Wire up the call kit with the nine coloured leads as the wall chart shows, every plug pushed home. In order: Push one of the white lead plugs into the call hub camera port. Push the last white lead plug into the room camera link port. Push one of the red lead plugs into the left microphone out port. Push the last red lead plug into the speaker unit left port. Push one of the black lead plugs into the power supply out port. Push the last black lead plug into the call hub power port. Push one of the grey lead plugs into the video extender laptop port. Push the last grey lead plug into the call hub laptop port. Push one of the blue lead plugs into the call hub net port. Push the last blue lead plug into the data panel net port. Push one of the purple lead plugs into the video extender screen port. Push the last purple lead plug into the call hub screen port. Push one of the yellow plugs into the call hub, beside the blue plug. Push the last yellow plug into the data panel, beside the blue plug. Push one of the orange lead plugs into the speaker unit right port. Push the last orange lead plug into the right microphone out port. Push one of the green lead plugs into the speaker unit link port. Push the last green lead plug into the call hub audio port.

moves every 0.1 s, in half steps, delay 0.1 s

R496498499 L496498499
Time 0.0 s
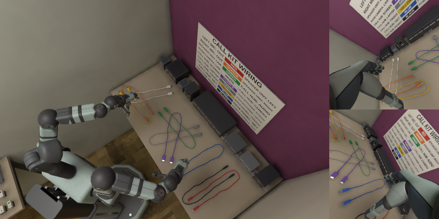C565 R493788293499600500553500585080t513490603i518589604m503590605r489590602e423708272 L429778383500600500447500415081t513510603i518411604m503411605r489410602e349716338

R496494499 L496494499
R497484500e502486501 L497484500e502486501
R498468499e504470501 L498470499e503470502
R497456498e502460501 L497458498e503460502
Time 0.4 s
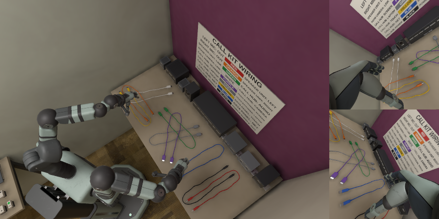C565 R493785293499600500553501585080t513490603i518589604m503590605r489590602e422707272 L429776383500600500447500415081t513510603i518411604m503411605r489410602e349715337

R497448498e498458499 L497448498e501458498
R496448499e498458499 L496446499e501458498
R497454500e502458501 L496454499e503460500
R497456500e502460501 L497458500e502460501
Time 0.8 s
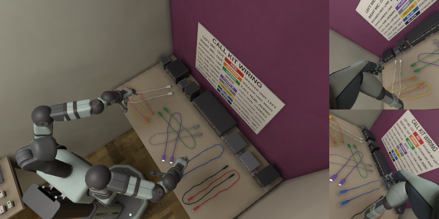C565 R493775293499600500553501585080t513490603i518589604m503590605r489590602e422698271 L429765383500600500447500415081t513510603i518411604m503411605r489410602e349705337

R498458499e502460501 L497460500e503462502
R498460499e503460502 L497460498e502462501
R496460499e503460502 L497460498e502460501
R496458499e502458501 L496458499e502460501
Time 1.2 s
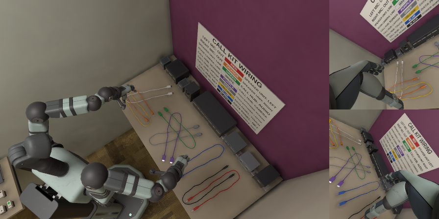C565 R493766293499600500553501585080t513490603i518589604m503590605r489590602e422689272 L429756383500600500447499415081t513510603i518411604m503411605r489410602e349696337

R496456499e502460501 L496458499e503460502
R496462499e506460502 L496462499e503462502
R498474499e509466504 L498476499e504468505
R498490499
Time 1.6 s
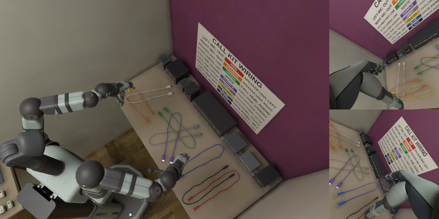C565 R493758293499600500553500585080t513490603i518589604m503590605r489590602e422680272 L429748383500600500447500415081t513510603i518411604m503411605r489410602e349687337

L497498500
hold
hold
hold
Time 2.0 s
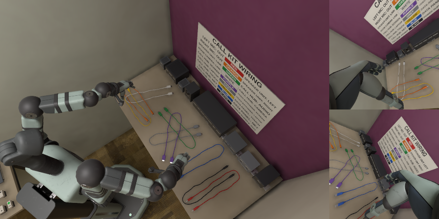C565 R493757293499600500553501585080t513490603i518589604m503590605r489590602e423677272 L429748383500600500447499415081t513510603i518411604m503411605r489410602e349685338

E503501
L497498498 E521506
E549515
E574523
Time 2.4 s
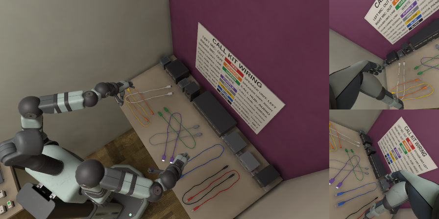C565 R493757293499600500553501585080t513490603i518589604m503590605r489590602e423677272 L429748383500600500447500415081t513510603i518411604m503411605r489410602e349685338

E583525
E568521
hold
hold
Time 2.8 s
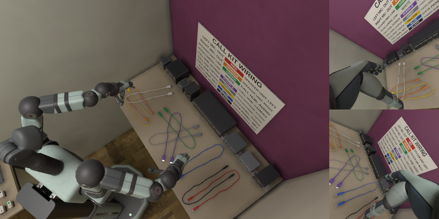C565 R493757293499600500553501585080t513490603i518589604m503590605r489590602e423677272 L429748383500600500447500415081t513510603i518411604m503411605r489410602e349685338

hold
hold
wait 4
Li499500500m500510501r500506501
Li497500500m500537490r500528499
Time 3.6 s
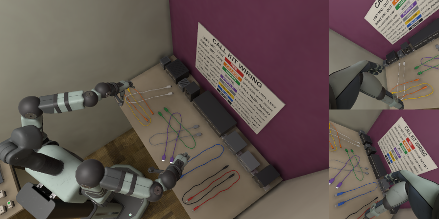C565 R493757293499600500553501585080t513490603i518589604m503590605r489590602e423677272 L429747383500600500447500415081t513510603i518411604m503411605r489410602e349685338

Li496500500m501550470r501552479
Li496500500m502538462r502548457
Lm502518470r500528459
Lr501506473
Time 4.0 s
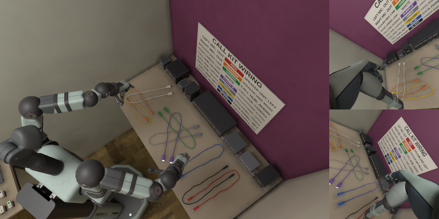C565 R493757293499600500553501585080t513490603i518589604m503590605r489590602e423677272 L429747383500600500447500415063t513510603i514411604m504459580r491460583e349685338

Lm500502494r501499491
Lm500500495r501500496
R491504505 L491504501499498498500t500497501i500503501r500500498
R485514518501504502500e504506533 L478518506498494497500t500494501i500507501m500500498
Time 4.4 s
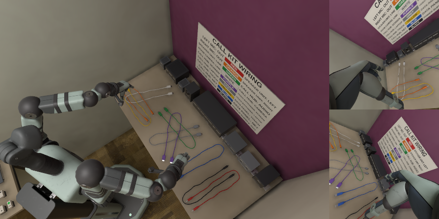C565 R493757293499600500553501585080t513490603i518589604m503590605r489590602e423677272 L429747383500600500447500415060t513511603i513412604m505463564r492466557e349685338

R476530541504508502500e505514570 L459536514499486494500t500491501i500510501
R464550567505510504500e504530606 L438558524496478490500t500489501i500510500
R454566582506514506500e499538609 L423576531495472489500t500489500i500507499
R450574590507516507500 L415584534494470487500t500489500i500506499
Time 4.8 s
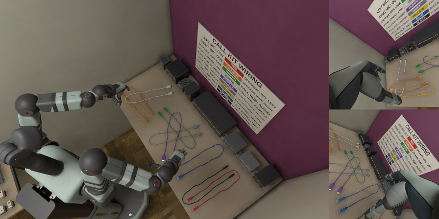C565 R489764301497600502557500582080t513490603i518589604m503590605r489590602e423681286 L421755386504600498456500410045t513502605i513424606m505463562r491466556e344684342

R448576591507516507500e485532571 L413586530496468486500t500490500i500508500
R449576588507516507500e480538566 L413586526496468486500t500489500i500510500
R449578588507516507500e480534555 L413584526496468486500t500491500i500510500
R448578591507516507500e488526538 L413586530499468487500t500493500i500504500
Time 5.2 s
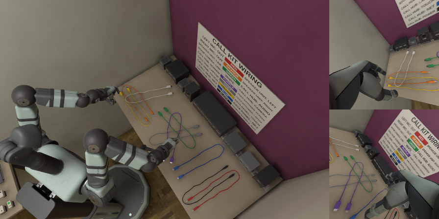C565 R478781321492599507567500574080t513490603i518589604m503590605r489590602e419688303 L403774393515599497478500402029t513489605i513433606m505463562r491466556e337686352

R448574591509516506500e498520527 L414588532500466486500t500499500i500503500
R452572586509516506500e508522524 L415586529500468486500
R459562575508514505500e514522522 L414586528500468486500t500495499i500509499m500500499r500500499
R469542552505510504500e513518518 L415586526502468487500t500499500i500501500m500500501r501500500
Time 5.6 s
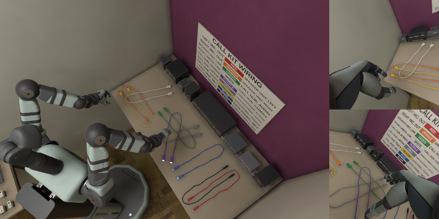C565 R468798341488598513575500566080t513490603i518589604m503590605r489590602e418693310 L385793400526596501503500400021t513484605i513438606m505463562r491466556e334693363

R481522530504506502500e509512511 L415586526503468486500t500498500r501500500
R492510510e506508506 L415586526503468486500m500500501r500500501
L414586528503468486500r499500500
L415586529506466487500
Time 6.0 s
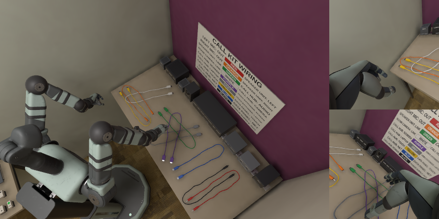C565 R463804349487598516578500562080t513490603i518589604m503590605r489590602e420696312 L367812407535593510527500404018t513482605i513440606m505464563r492466555e332706376

L418584527507468489500
L422582527507470489500
L434568522507474489500
L450548514505482492500
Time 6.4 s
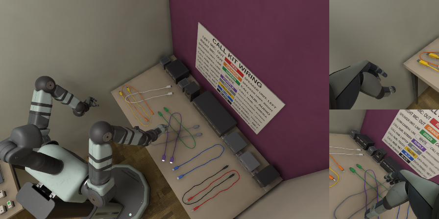C565 R463804349487598516578500562080t513490603i518589604m503590605r489590602e420696312 L349831414540589522549500413018t513482605i513439606m505464563r491466555e329724387

L471526506502488496500
L488510500
hold
hold
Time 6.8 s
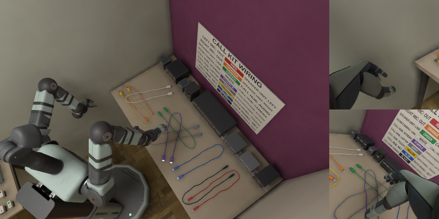C565 R463804349487598516578500562080t513490603i518589604m503590605r489590602e420696312 L342839417541587528558499418018t513482605i513439606m505464563r491466555e326731390

hold
hold
hold
R500498496 L501496497
R501496494
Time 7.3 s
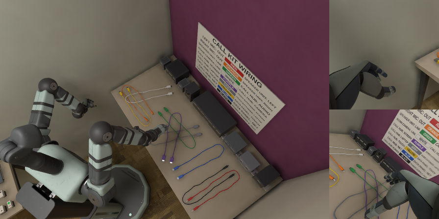C565 R463804349487598516578500562080t513490603i518589604m503590605r489590602e420696312 L342838417541587528558499418018t513482605i513439606m505464563r491466555e326731390

hold
hold
hold
R499500498 L501498497 B501498498
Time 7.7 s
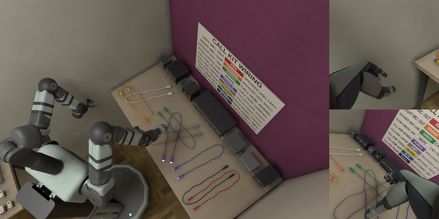C565 R463804349487598516578500562080t513490603i518589604m503590605r489590602e420696312 L342838417541587528558499418018t513482605i513439606m505464563r491466555e326731390

B505492492
L502498496 B511482482
B516471472
L512498497501500502500 B521461464
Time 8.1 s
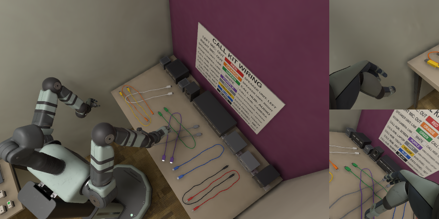C565 R470803345489598517581499559080t513490603i518589604m503590605r489590602e426696310 L352838417543586527554499416018t513482605i513439606m505464563r491466555e334731390

B525454457
B528449451
B530445447
B530443446
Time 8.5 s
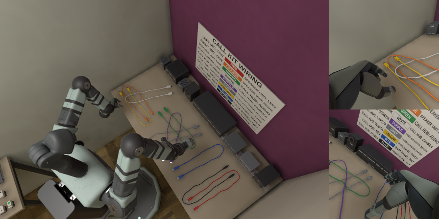C565 R504804326490598518588500548080t513490603i518589604m503590605r489590602e452696299 L397838414545587521543500410018t513482605i513439606m505464563r491466555e371731390

B530443446
B529445447
B527449451
B524455457
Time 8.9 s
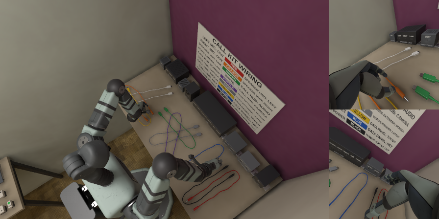C565 R538804298493598520594500533080t513490603i518589604m503590605r489590602e481696280 L446838402548587513527500404018t513482605i513439606m505464563r491466555e417731383

B521463465
B516472473
B510482483
B504493492
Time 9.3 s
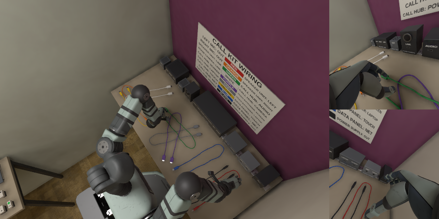C565 R557804278495598521597500523080t513490603i518589604m503590605r489590602e500695264 L476838391549587509518500402018t513482605i513439606m505464563r491466555e447731374

hold
hold
hold
hold
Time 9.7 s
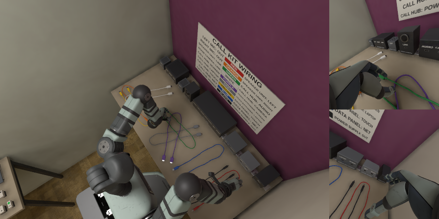C565 R556803278496598520597500523080t513490603i518589604m503590605r489590602e502696263 L476838391550586508517500401018t513482605i513439606m505464563r491466555e451731373

hold
hold
hold
hold
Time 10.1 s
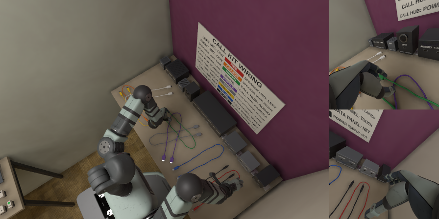C565 R557804277495598520597500523080t513490603i518589604m503590605r489590602e502696263 L477838391549587508517500401018t513482605i513439606m505464563r491466555e451731373

hold
L496494517
L494490539
L486488570
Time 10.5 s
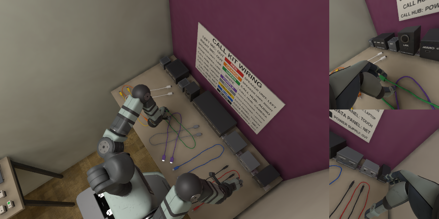C565 R557804278495598520597500523080t513490603i518589604m503590605r489590602e502696263 L476838394549587508517500401018t513482605i513439606m505464563r491466555e450731373

L479488598
L475490615500500500500
L477496621
L479502617500498500500
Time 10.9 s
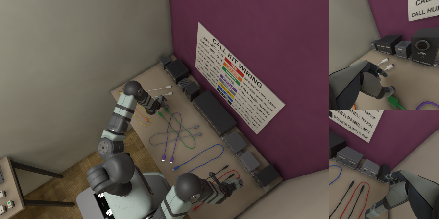C565 R557804278495598520597500523080t513490603i518589604m503590605r489590602e502696263 L472836416549587509517500402018t513482605i513439606m505464563r491466555e440727377

L478506607
L482506579
L487506549
L495502523
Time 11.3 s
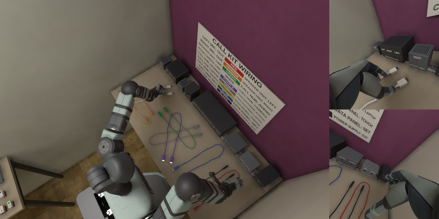C565 R557804278495598520597500523080t513490603i518589604m503590605r489590602e502696263 L468838437549587509518499402018t513482605i513439606m505464563r491466555e435733381

hold
hold
hold
L513510499
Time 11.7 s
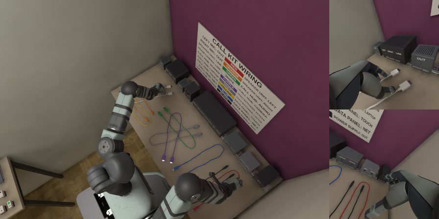C565 R557804278495598520597500523080t513490603i518589604m503590605r489590602e502696262 L468838439549587509518500402018t513482605i513439606m505464563r491466555e434734381

L524524499
L533538500
L539544499
L525536497
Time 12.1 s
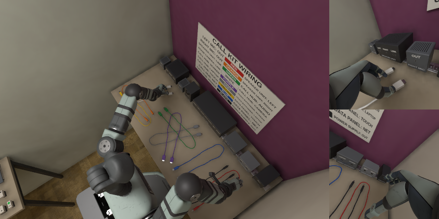C565 R557804278495598520597500523080t513490603i518589604m503590605r489590602e502696263 L474845439549587509518500402018t513482605i513439606m505464563r491466555e438740381

L508522498503500499500
L501510498
L499500497
hold
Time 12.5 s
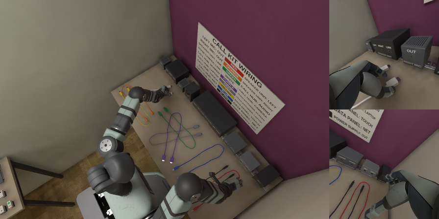C565 R557804278496598520597500523080t513490603i518589604m503590605r489590602e502696263 L476850440549586510518500402018t513482605i513439606m505464563r491466555e441747381

hold
L499498497
L499502497
L499506497
L499508497
